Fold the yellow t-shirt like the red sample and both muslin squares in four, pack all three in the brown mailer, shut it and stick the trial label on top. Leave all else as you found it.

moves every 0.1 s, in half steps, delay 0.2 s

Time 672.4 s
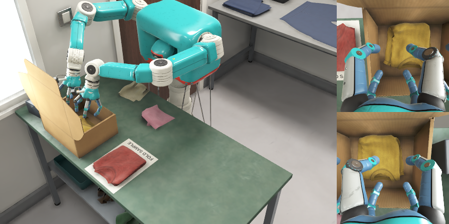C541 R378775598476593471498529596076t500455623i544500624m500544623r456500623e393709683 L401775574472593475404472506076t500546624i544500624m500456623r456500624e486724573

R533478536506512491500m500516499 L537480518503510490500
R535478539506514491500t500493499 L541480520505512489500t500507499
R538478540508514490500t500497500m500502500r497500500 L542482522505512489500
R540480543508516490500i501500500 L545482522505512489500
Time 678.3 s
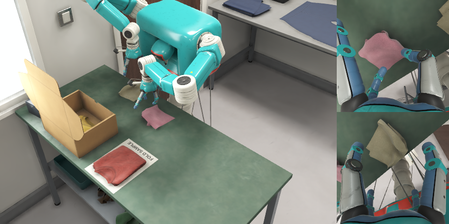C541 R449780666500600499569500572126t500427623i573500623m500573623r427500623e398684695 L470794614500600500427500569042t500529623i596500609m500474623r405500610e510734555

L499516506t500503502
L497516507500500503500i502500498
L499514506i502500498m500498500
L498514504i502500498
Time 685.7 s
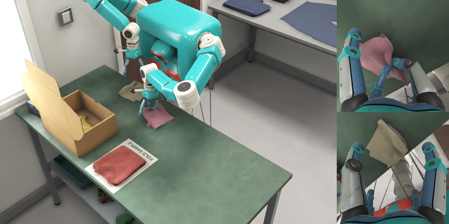C541 R449780666500600499569500572126t500427623i573500623m500573623r427500623e398684695 L472803613500600500427500568000t500504622i577500622m500492620r421500620e512740554

L513440481500490500500r502500501
L505444487500486500500
L499450491500480500500
L495456493500476500500
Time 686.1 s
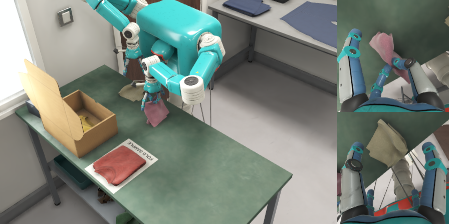C541 R449780666500600499569500572126t500427623i573500623m500573623r427500623e398684695 L474790609499600500423500563000t500504622i575500622m500492620r424500621e518731551

L494460495500476500500
L495462496500478500500
L495466496500478500500
L492470496500478500500e500474503
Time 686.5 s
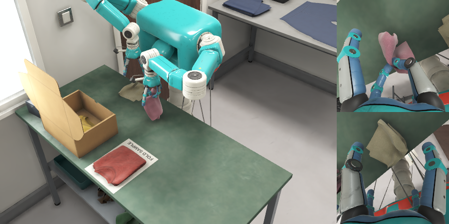C541 R449780666500600499569500572126t500427623i573500623m500573623r427500623e398684695 L473780607499600500413499550000t500504622i576500622m500492620r424500622e519725551

L492474496502480499500
L493480497502482499500
L496484498500484500500
L496488498500488500500
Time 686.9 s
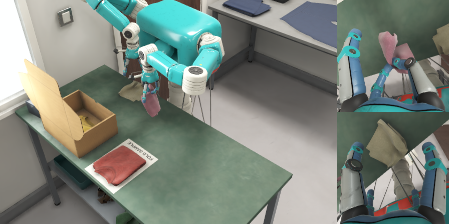C541 R449780667500600499569500572126t500427623i573500623m500573623r427500623e398684696 L472774606500600500406500535000t500504622i576500622m500492620r424500622e519720551

L494492499500490500500
L497494500498492501500
hold
L501498502
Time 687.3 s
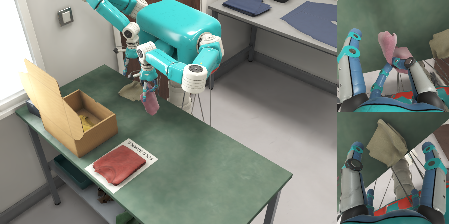C541 R449780666500600499569500572126t500427623i573500623m500573623r427500623e398684696 L470772605500600500403500525000t500504622i576500622m500492620r424500622e519719552

hold
hold
hold
hold
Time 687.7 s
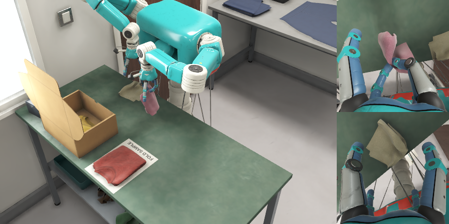C541 R449780666500600499569500572126t500427623i573500623m500573623r427500623e398684696 L470772605499600500403499523000t500504622i576500622m500492620r424500622e519718552

hold
hold
hold
hold
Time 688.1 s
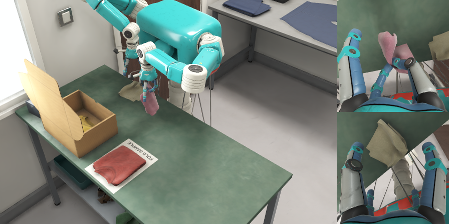C541 R449780666500600499569500572126t500427623i573500623m500573623r427500623e398684696 L470772605499600500403499524000t500504622i576500622m500492620r424500622e519719552

hold
hold
hold
hold
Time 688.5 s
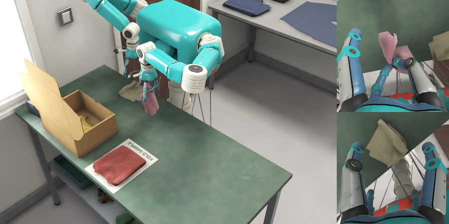C541 R449780666500600499569500572126t500427623i573500623m500573623r427500623e398684696 L470772605499600500403499524000t500504622i576500622m500492620r424500622e519719552

hold
L486498508500490500500
L469498515500482500500
L460498516502478499500
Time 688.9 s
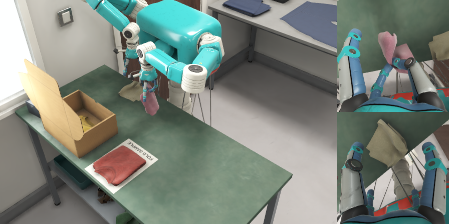C541 R449780666500600499569500572126t500427623i573500623m500573623r427500623e398684696 L470772605499600500403499524000t500504622i576500622m500492620r424500622e519719552

L457498516500478500500
L455496517500476500500
L453498516500474500500
L450500516500472500500
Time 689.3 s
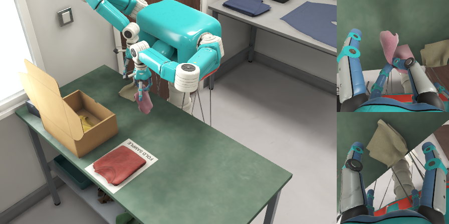C541 R449780666500600499569500572126t500427623i573500623m500573623r427500623e398684696 L462772608500600500400500509000t500504622i576500622m500492620r424500622e511719555

L449498514500470500500
L446498514501468502500
L445500512501468502500
L445500509500468500500
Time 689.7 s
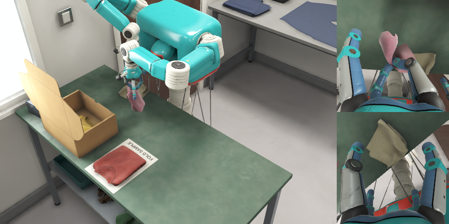C541 R449780666500600499569500572126t500427623i573500623m500573623r427500623e398684696 L451772611501600500401501487000t500504622i576500622m500492620r424500622e501719560

L444500508500466500500
L443502506498468501500
L440504505498468504500
L439506504498468504500
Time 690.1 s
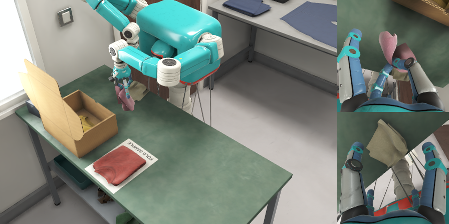C541 R449780666500600499569500572126t500427623i573500623m500573623r427500623e398684696 L438773613501600501407501463000t500504622i576500622m500492620r424500622e493719566

L438508499498470504500
L441510493498470504500
L446510489498472504500
L451512483496480505500
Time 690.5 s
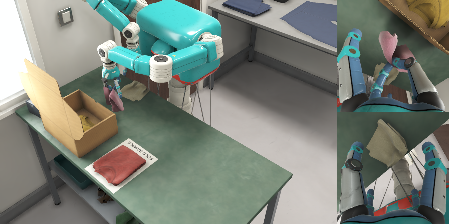C541 R449780666500600499569500572126t500427623i573500623m500573623r427500623e398684696 L424774613499600499419499442000t500504622i576500622m500492620r424500622e485720574

L455512478497488507500
L457512474496492508500
L460514472494496509500
L465514471494498509500
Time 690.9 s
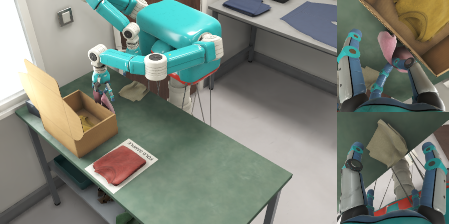C541 R449780666500600499569500572126t500427623i573500623m500573623r427500623e398684696 L413778609496600497429495430000t500504622i576500622m500492620r424500622e480722580

L468516469494498509500
L472518471494500509500
L473518472494500509500
L477518475494500509500
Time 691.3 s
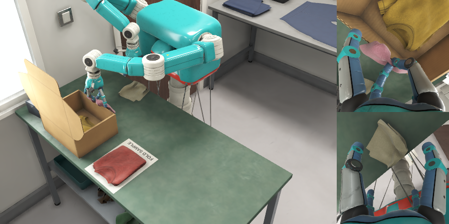C541 R449780666500600499569500572126t500427623i573500623m500573623r427500623e398684696 L405781603490599493431488428000t500504622i576500622m500492620r424500622e478724583

L479520478495500506500
L481520479495500506500
L483518483495500506500
L484516484495500506500
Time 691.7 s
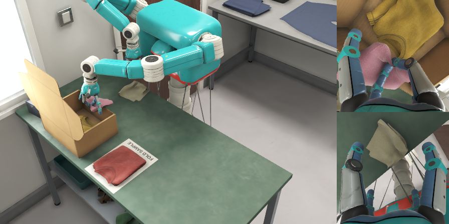C541 R449780666500600499569500572126t500427623i573500623m500573623r427500623e398684696 L399786597485598489432481429000t500504622i576500622m500492620r424500622e477727585

L487516485495500506500
L488516486496500508500
L490514490
L495506493497500502500
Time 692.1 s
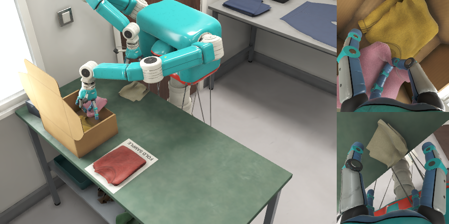C541 R449780666500600499569500572126t500427623i573500623m500573623r427500623e398684696 L395790592480597485433476430000t500504622i576500622m500492620r424500622e476730587

R501498502
hold
hold
hold
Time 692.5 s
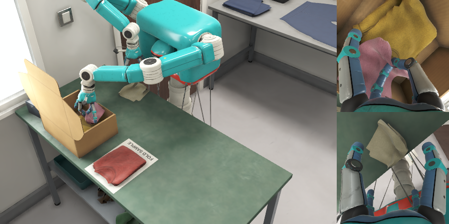C541 R449780666500600499569500572126t500427623i573500623m500573623r427500623e398684696 L394793591478596483434473430000t500504622i576500622m500492620r424500622e476732587

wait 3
L501498502
hold
L496500498500500503500
L490502490498502504500
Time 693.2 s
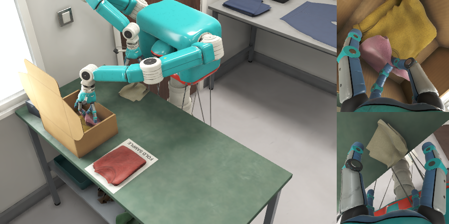C541 R449780666500600499569500572126t500427623i573500623m500573623r427500623e398684696 L394793591478596483434473430000t500504622i576500622m500492620r424500622e476732587

L487504485495502506500
L483506483494500509500
L482508481494500509500
L481510479492500510500
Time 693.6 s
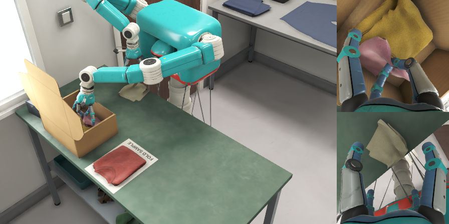C541 R449780666500600499569500572126t500427623i573500623m500573623r427500623e398684696 L391794588474595481434469432000t500504622i576500622m500492620r424500622e475733588

L479510478491500511500
L479510478491500511500
L478512476490500510500
L479514481488500511500
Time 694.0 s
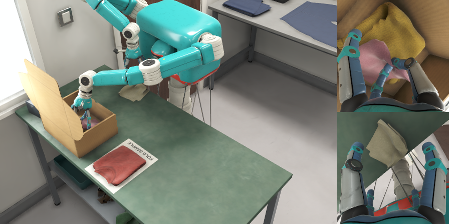C541 R449780667500600499569500572126t500427623i573500623m500573623r427500623e398684696 L386797583467591476437460434000t500504622i576500622m500492620r425500622e475735590

L482514481488500511500
L483514483490500510500
L484514484491500509500
L488512489493500507500
